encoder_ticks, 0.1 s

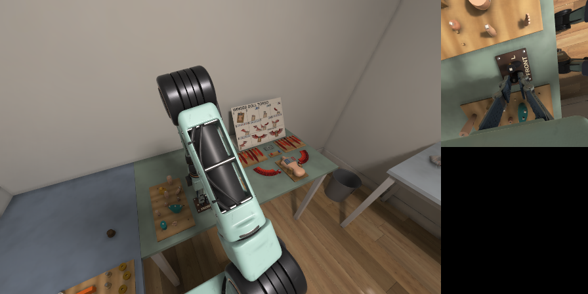R joints -9 42 -11 116 19 25 73, 457 1 54, -1 1 -100, -100 -1 1, 20. Torso joints 359. Base. Camera -3 100 765, 70 -32 -64, -41 -91 0
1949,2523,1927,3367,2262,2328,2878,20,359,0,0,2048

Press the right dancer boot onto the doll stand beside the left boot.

1948,2516,1925,3370,2261,2329,2878,0,359,0,0,2048
